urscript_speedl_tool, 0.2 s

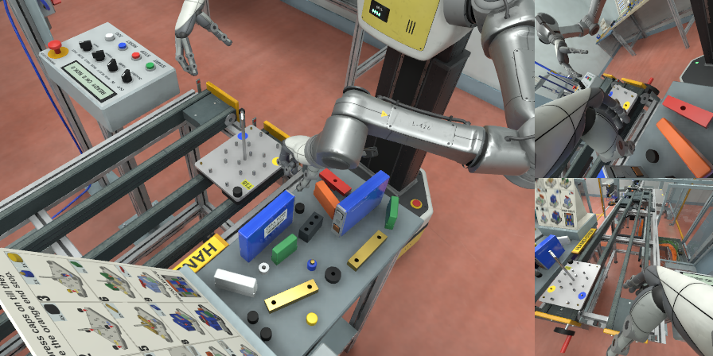R -145 642 925, 49 85 -19, -74 29 -60, 104, tips 9 -10 133, 25 112 135, 7 113 135, -11 113 131. L 65 735 596, -17 98 -7, 40 0 -92, 33, tips 15 -26 134, 26 -75 135, 7 -75 135, -11 -43 71. Base. Camera 815, 0 78 63, 100 0 0

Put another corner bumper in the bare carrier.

speedl(in_tool([0.000, 0.000, 0.000, 0.00, 0.00, 0.00]), a=5) # right
rq_move(0) # right
set_thumb([0.000, 0.000, 0.000]) # right
set_index([0.000, 0.000, 0.000]) # right
set_middle([0.000, 0.000, 0.000]) # right
set_ring([0.000, 0.000, 0.000]) # right
speedl(in_tool([0.007, 0.090, 0.039, 0.11, -0.07, 0.59]), a=5) # left
rq_move(174) # left
set_thumb([0.000, 0.000, 0.000]) # left
set_index([0.000, 0.000, 0.000]) # left
set_middle([0.000, 0.000, 0.000]) # left
set_ring([0.000, 0.000, 0.000]) # left
set_base([0.000, 0.000, 0.00])
